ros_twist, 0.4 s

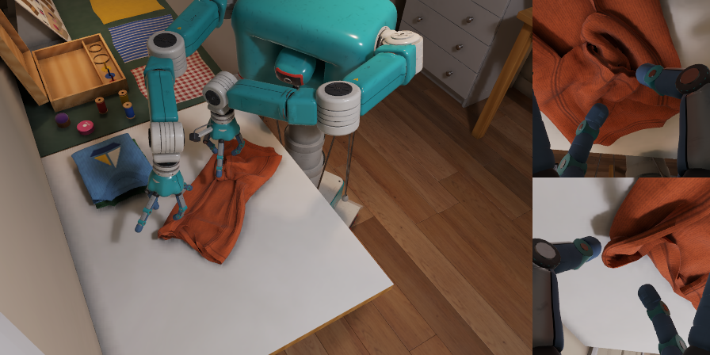R 642 -56 81, 25 -1 -97, -3 100 -1, 46, tips 0 -29 123, 95 0 109, 0 30 123, -97 0 108. L 399 -51 81, 0 -3 -100, 44 -90 3, 36, tips 0 25 123, 94 0 111, 0 -25 123, -95 0 109. Base. Camera 1077 497 982, -55 -34 -76, -53 85 0

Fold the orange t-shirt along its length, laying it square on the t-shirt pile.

right_twist: {linear: {x: 0.001, y: -0.001, z: -0.006}, angular: {x: 0.00, y: 0.00, z: 0.00}}
right_gripper: {position: 0.037}
right_thumb: {thumb_x: 0.000, thumb_y: 0.006, thumb_z: -0.001}
right_index: {index_x: -0.004, index_y: 0.000, index_z: 0.002}
right_middle: {middle_x: 0.000, middle_y: -0.010, middle_z: -0.001}
right_ring: {ring_x: 0.000, ring_y: 0.000, ring_z: 0.000}
left_twist: {linear: {x: -0.013, y: -0.011, z: -0.007}, angular: {x: 0.00, y: 0.00, z: 0.22}}
left_gripper: {position: 0.036}
left_thumb: {thumb_x: 0.000, thumb_y: 0.000, thumb_z: 0.000}
left_index: {index_x: -0.003, index_y: 0.000, index_z: 0.002}
left_middle: {middle_x: 0.000, middle_y: 0.000, middle_z: 0.000}
left_ring: {ring_x: 0.000, ring_y: 0.000, ring_z: 0.000}
cmd_vel: {linear: {x: 0.000, y: 0.000}, angular: {z: 0.000}}
